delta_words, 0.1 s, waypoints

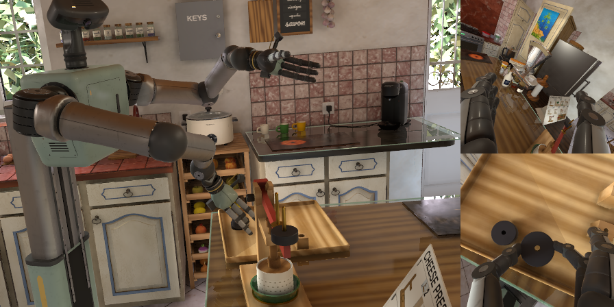R -10 607 1426, 45 86 23, 51 -4 -86, 45, tips 0 -32 144, 23 86 141, 0 31 146, -23 88 140. L 195 110 1376, 70 7 -71, -62 -44 -65, 126, tips 0 76 145, 23 -74 147, 0 -74 147, -23 -74 147. Base. Camera 675, -2 26 97, 100 7 0

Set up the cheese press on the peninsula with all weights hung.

R up 8 tipaway 0 close 15t500523493i500495503m500464486r500498502 L near 1 tipaway 0 B500499500
